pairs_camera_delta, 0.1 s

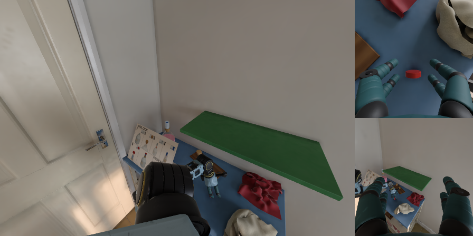R 335 148 -70, 12 -37 92, 98 -9 -16, 112, tips 19 -66 131, 19 66 131, -19 66 131, -19 -66 131. L 217 414 689, 36 85 40, -14 47 -87, 61, tips 19 39 131, 19 -39 131, -19 -39 131, -19 39 131. Base. Head 79 28. Camera 762, 0 -88 -47

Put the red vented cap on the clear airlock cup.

R: position x=+0 y=+0 z=+0 | L: position x=+3 y=+2 z=+1 rotation rx=+1.5 ry=-5.7 rz=+10.6 grip=+1 thumb thumb_x=+0 thumb_y=+0 thumb_z=+0 index index_x=+0 index_y=-1 index_z=+0 middle middle_x=+0 middle_y=+0 middle_z=+1 ring ring_x=+0 ring_y=+0 ring_z=+0 | base forward=+0 left=+0 turn_left=+0.0
